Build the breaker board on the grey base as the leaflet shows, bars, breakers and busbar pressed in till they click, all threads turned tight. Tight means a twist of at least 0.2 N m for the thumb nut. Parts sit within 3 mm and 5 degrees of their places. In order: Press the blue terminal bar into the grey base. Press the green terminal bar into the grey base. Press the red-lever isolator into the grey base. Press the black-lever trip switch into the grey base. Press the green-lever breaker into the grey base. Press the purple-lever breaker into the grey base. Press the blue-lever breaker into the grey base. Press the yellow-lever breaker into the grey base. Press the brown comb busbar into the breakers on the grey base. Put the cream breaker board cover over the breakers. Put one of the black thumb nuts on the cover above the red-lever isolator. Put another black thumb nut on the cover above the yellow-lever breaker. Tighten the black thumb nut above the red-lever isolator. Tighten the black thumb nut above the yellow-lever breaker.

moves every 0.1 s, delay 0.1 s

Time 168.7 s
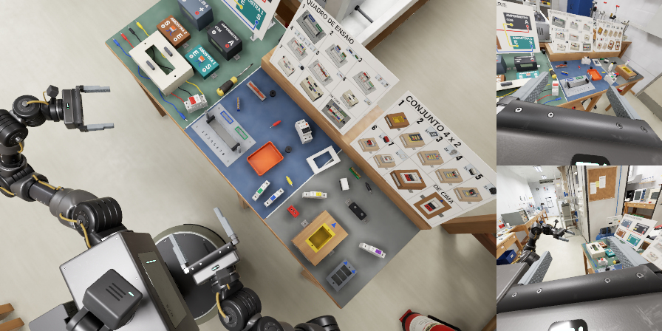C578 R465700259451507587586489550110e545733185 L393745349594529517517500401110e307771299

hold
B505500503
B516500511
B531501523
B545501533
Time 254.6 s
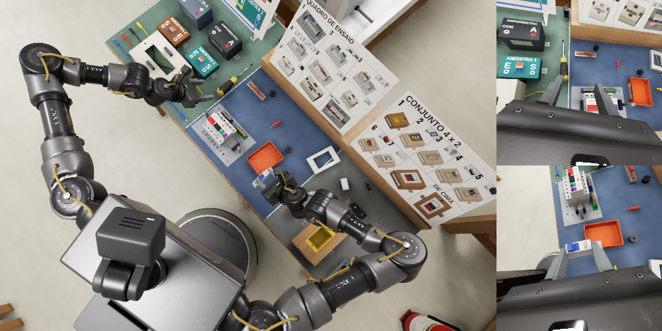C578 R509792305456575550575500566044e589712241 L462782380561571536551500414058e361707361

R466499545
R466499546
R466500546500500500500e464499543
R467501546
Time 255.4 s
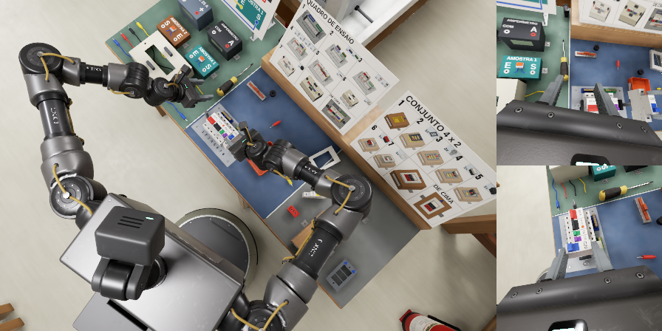C578 R483795341456575550575500566044e561717275 L461782380561571536551500414058e361707361

R500523501
R501521499
R501518499
R500511499
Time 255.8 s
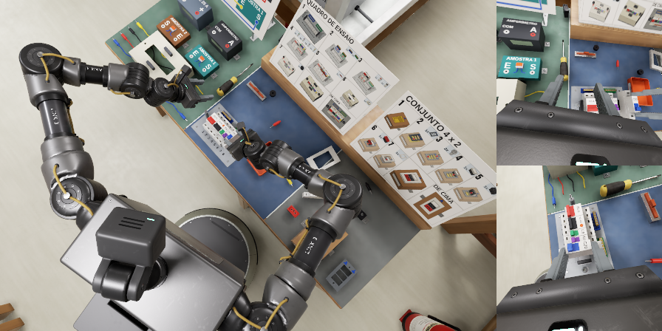C578 R482803341456575550575500566044e559722275 L462782380561571536551500414058e361707361

R500505500
hold
hold
hold
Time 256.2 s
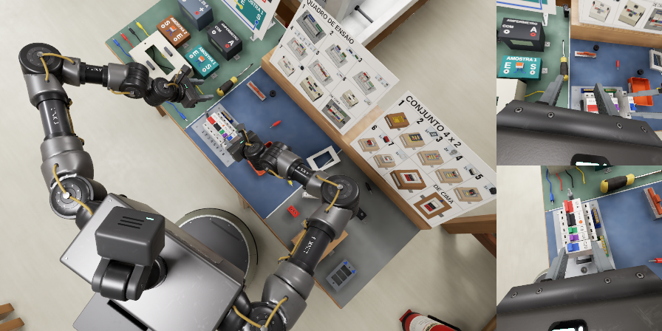C578 R482806342456575550575500566044e559725275 L462782380561571536551500414058e361707361

hold
R496501503
R492502507
R493503506
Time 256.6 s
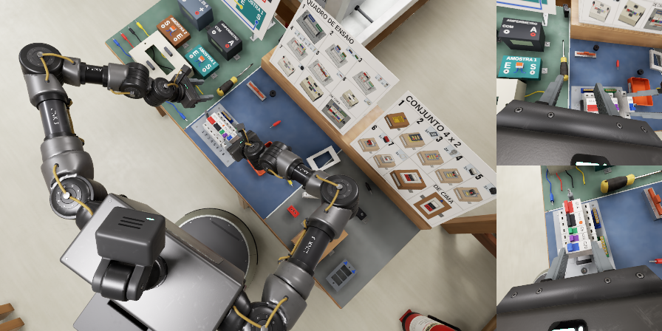C578 R482806342456575550575500566044e559725275 L462782380561571536551500414058e361707361

R497503503
R500506500
R500509499
R501511499
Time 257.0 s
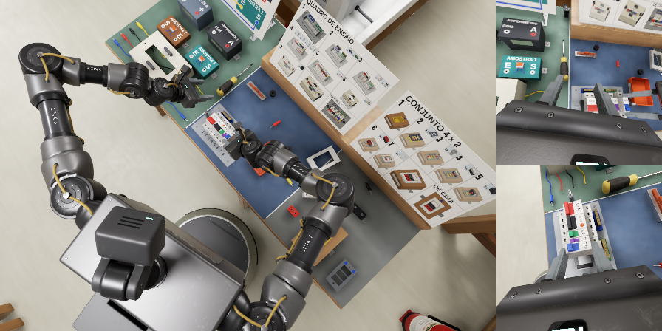C578 R480808344456575550575500566044e556726276 L462782380561571536551500414058e361707361

R500512499
R500512500
R500511500
R500511500
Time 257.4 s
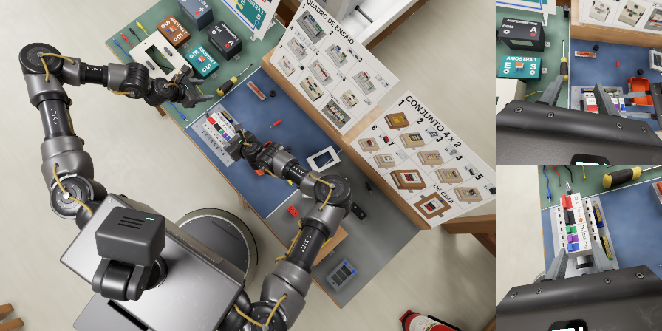C578 R480813344456575550575500566044e555730276 L462782380561571536551500414058e361707361

R501510499
R501511499
R501514499
R501515499
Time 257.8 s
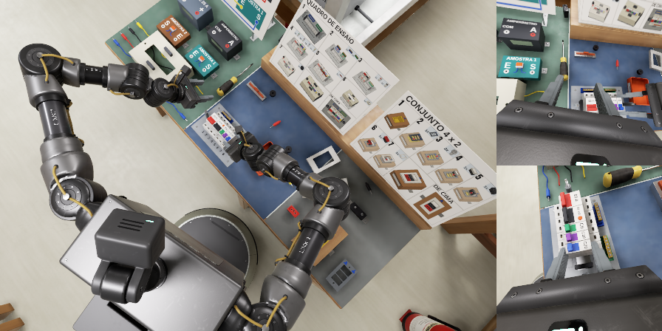C578 R480814344456574551575500566044e555732275 L462782380561570536551500414058e361707361

R500513499
R501508499
R501502499
R500498499e499492504
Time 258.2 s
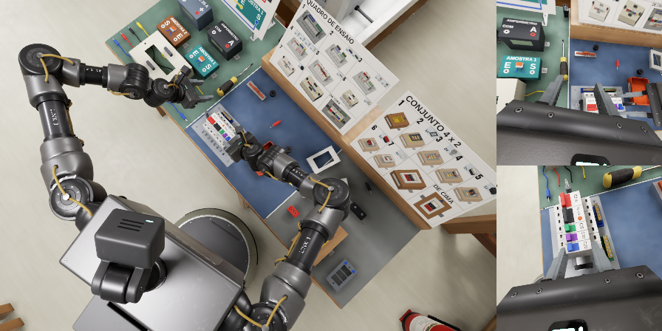C578 R480814344455573551575500566044e555733275 L462782380561571536551500414058e361707361

R500496499e498490505
R500495499
hold
hold
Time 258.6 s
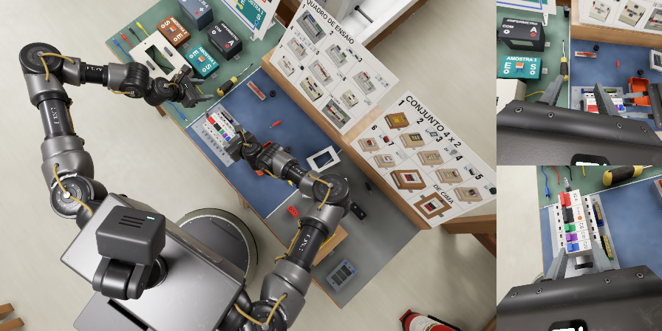C578 R480814344456575550575500566044e555731276 L462782380561571536551500414058e361707361

R500495499500499500514
hold
hold
hold
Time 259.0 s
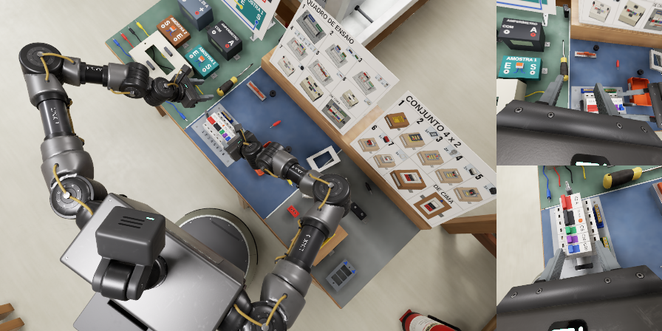C578 R480813344456575550575500566058e555730276 L462782380561571536551500414058e361707361

R501500499
R501488500500501500500
R503475499500503500500
R510471496499512500500
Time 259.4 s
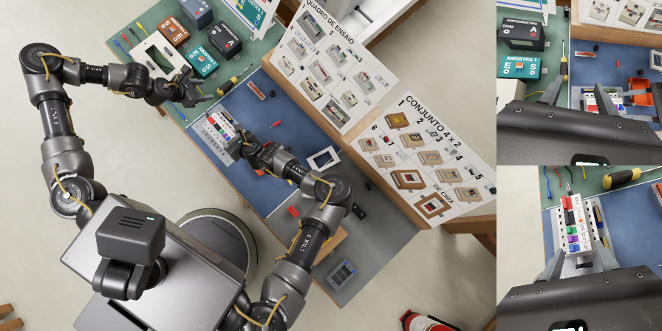C578 R480810344456575550576500566058e555729276 L462782380561571536551500414058e361707361

R517478492497521500500
R523487490497528500500
R527494489497531500500
R528499489497533500500
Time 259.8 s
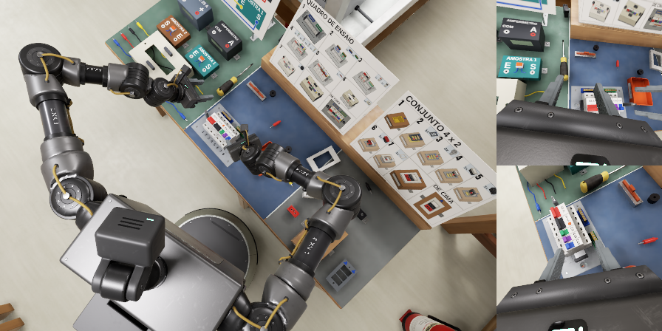C578 R488802341472576558591502541058e560723274 L462782380561571536551500414058e361707361

R528499489496533500500e492499506
R527499487496533499500e486497512
R528498487496534499500
R527499486496534499500e475499518
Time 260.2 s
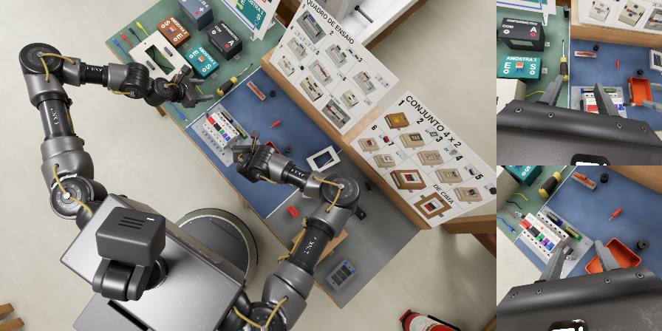C578 R499801336499579561600503498058e558723276 L462782380561571536551500414058e361707361

R527499486497534500503e470487522
R527499485497533500500e466472525
R528499485496534500500e465463525
R528498484496534501500e466462520
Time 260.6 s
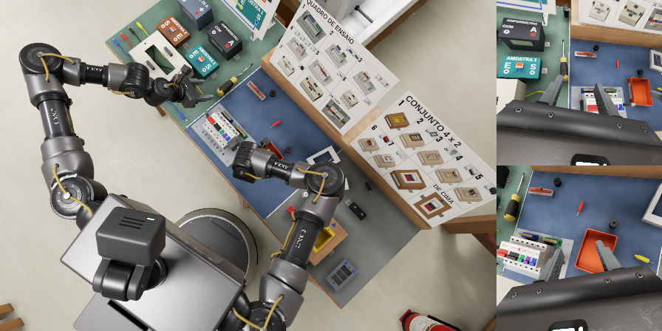C578 R510801329526582551586503450061e545715285 L462782380561571536551500414058e361707361

R528498483497534501500e470465516
R527498482497534501500e472468513
R527499482497534502500e475470510
R526498483497534502500e481474506
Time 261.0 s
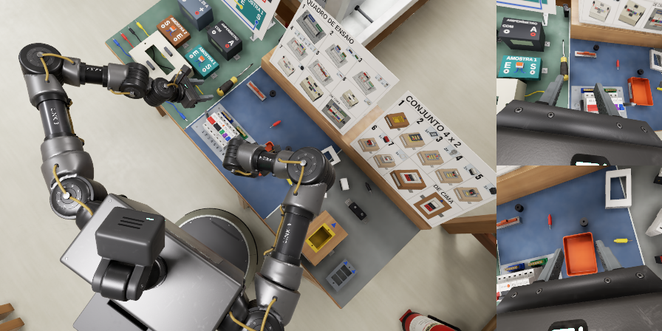C578 R520800324542584534560503420061e537705289 L462782380561571536551500414058e361707361

R525498482498534503500e492483502
R524498482498533503500e501490499
R523498483499533503500e505493498
R523498483499533503500e511496496
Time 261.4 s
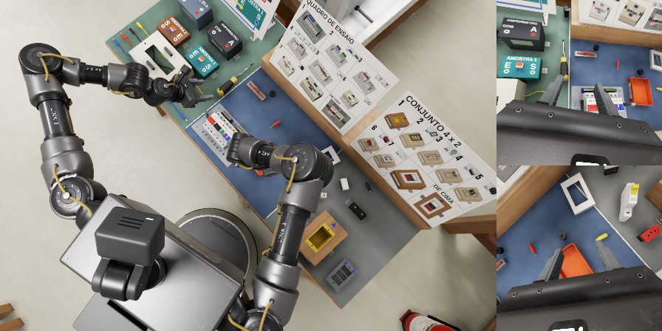C578 R530799316549587509513503401061e534697290 L462782380561571536551500414058e361707361

R522498483499533504503e517500494
R522498483500533504500e515495494
R522498483500532503500e516495493
R521498483501532502500e515494493
